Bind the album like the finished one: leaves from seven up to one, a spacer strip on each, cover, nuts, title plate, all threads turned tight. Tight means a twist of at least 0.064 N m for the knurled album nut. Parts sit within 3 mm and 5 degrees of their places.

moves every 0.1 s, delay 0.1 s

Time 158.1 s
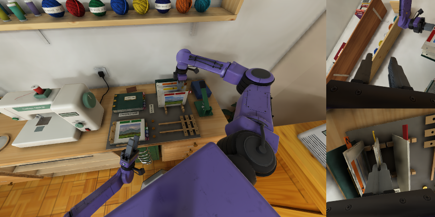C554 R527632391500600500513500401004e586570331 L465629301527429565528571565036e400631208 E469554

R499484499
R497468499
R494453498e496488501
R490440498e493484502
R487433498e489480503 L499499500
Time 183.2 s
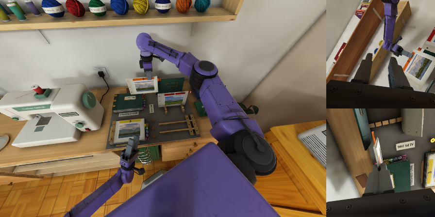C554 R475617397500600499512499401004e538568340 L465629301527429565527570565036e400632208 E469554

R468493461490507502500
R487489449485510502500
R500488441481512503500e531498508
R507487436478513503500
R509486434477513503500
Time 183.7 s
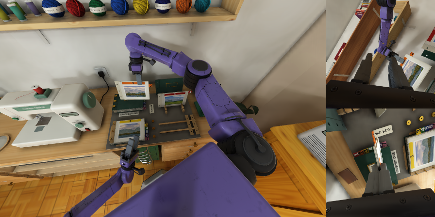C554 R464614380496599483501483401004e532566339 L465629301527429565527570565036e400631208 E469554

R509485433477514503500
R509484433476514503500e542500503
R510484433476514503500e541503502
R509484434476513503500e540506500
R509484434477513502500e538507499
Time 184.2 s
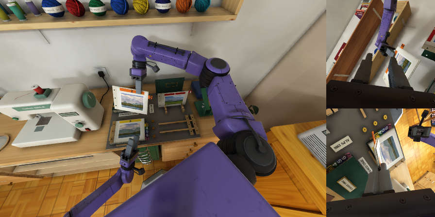C554 R467608354486589456485455412004e548566341 L465629301527429565528570565036e400631208 E469554

R509484436477513502500
R508484441479512502500 L500499501
R507486451482511502500 L501497502
R505491467488507502500 L504490509
R503495482493504501500 L506483515
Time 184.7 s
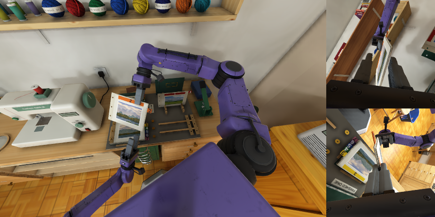C554 R470603331475574437474432431004e562568340 L465628301527429565527570565036e400631208 E469554

L508479519
L508479519
L506485514
hold
hold
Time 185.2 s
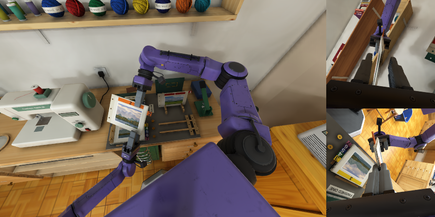C554 R470602328473571435473429435004e565569339 L467621308527429565528570566036e401631213 E469554

hold
L500499500
L500499500500501500464
hold
hold
L500500500500500500500
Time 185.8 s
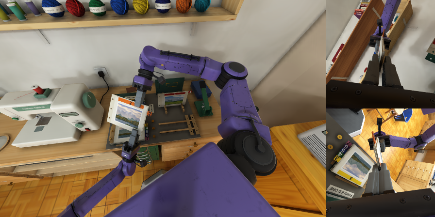C554 R470602328473571435473429435004e565569339 L468621308527429565528570565004e401631213 E469554

hold
hold
R500500500500500500526
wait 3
R501497502 L500500499
R503493506 L500501499
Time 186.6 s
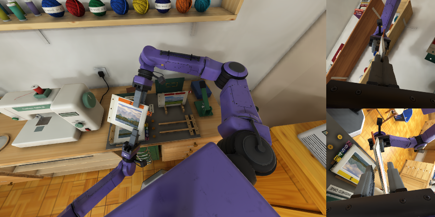C554 R470602328473571435472429435030e565569339 L468621308527429565528571565004e401631213 E469554

R507487512500501500500 L499503497499499500500
R512483518501502499500 L498507496498498500500
R520485520503505497500 L497510497494496500500
R529493517505510493500e526495492 L497513501488493500500
R537503513507514490500e536497488 L497515504483491500500
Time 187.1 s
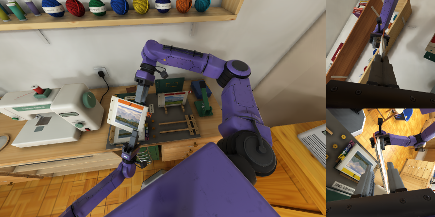C554 R474598333472572436470430435030e567566339 L467623307526431567527572564004e401632212 E469554

R542509510509517488500e541500485 L497516506480489501500
R545513508510519488500 L498516507479488501500
R546515507510519487500 L498517508478487501500
R547521505510520487497 L497517508478487501500
R548528504510519487500 L497517508478487501500
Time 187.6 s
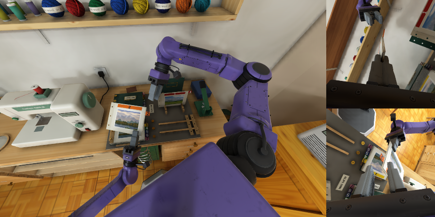C554 R490601337471583452446444437030e583566333 L466629310515451586518587546004e402633204 E469554

R548535501510519487500 L497517507478487501500
R549539500510520486500 L497517507478487501500
R549542498509520486500 L497517506478487501500
R550542498510520486500 L497517505478488501500
R550543498510519487500 L497519504481489501500
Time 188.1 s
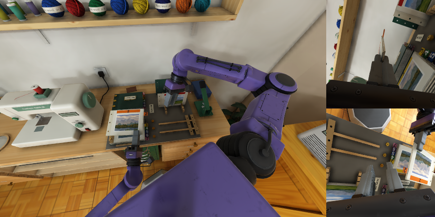C554 R509614338476593471422464449027e599569321 L464636313498480598511597520004e409637198 E469554

R551543497510520487500 L498522503485492501500
R551543497510520487500 L499523502490495500500
R551542497510520486500 L499521501
R549543497509519486500 L500516500
R545544497509517487500
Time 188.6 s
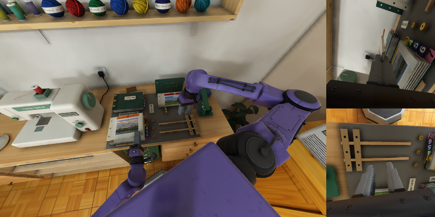C554 R529631337488599489406485470027e611575306 L463644315487499599509600502004e415640197 E469554

R536546498507514490500 L500504500
R524549498505509494500
R513544499503505496500
R506533499
R502519500
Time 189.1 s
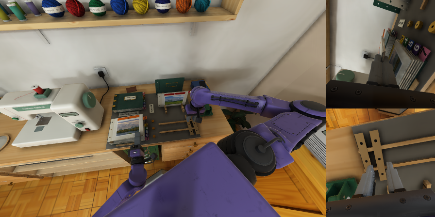C554 R542650336499600499401499487027e615577299 L464647315487500599510600501004e416640197 E469554

R501509500
hold
hold
hold
R499505500
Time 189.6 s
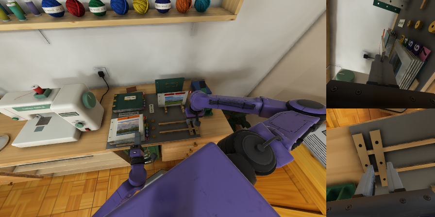C554 R543655336500600500401500487027e615577300 L463647315487500599510600501004e416640197 E469554

R499510500
R499517500
R499521500
R500519499
R500514499
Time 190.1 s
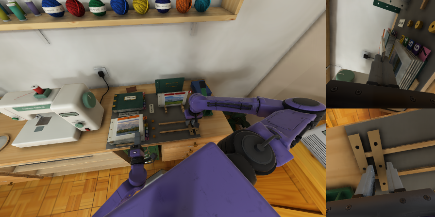C554 R543660336500600500401500487027e614577302 L463647315487500599510600501004e416640197 E469554

hold
hold
R500501500
hold
R500500500500500500485
hold
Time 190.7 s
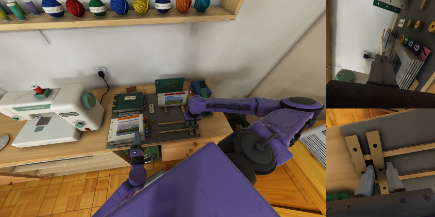C554 R543663336500600500401500487027e613577303 L463647315487500599510600501004e416640197 E469554

hold
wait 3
R500494500
R500485500
R500470500
R500455500
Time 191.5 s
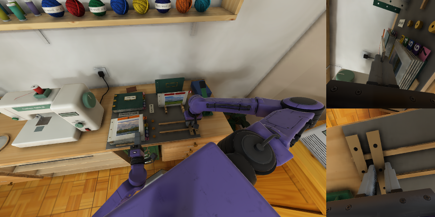C554 R543660336500600500401500487020e614577301 L463647315487500599510600501004e416640197 E469554

R500442500e507498486
R498435499e505497490
R491437498e500496501
R481446497e494495515
R464463494
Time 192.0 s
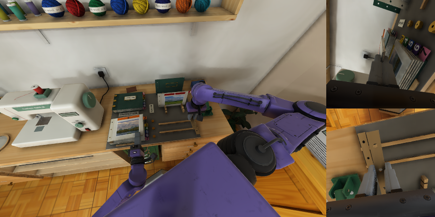C554 R542640336500600500401500488020e616577297 L463647315487500599510600501004e416640197 E469554

R447480492
R434492490
R429499489
R427501488
R426501487e436491555
